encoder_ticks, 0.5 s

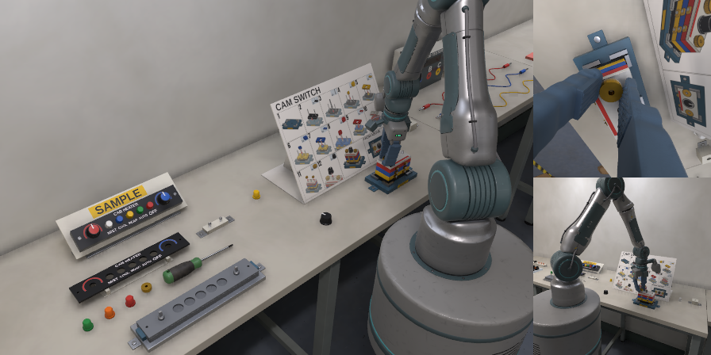R joints 24 27 127 -1 19 94, 444 -188 93, 11 -5 -99, 88 -46 12, 23. Torso joints 169. Base. Camera -475 775 956, 69 -42 -59, -52 -86 0
2325,2356,3488,2039,2266,3115,23,169,0,0,2048

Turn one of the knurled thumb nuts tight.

2300,2364,3473,1863,2318,3904,18,169,0,0,2048
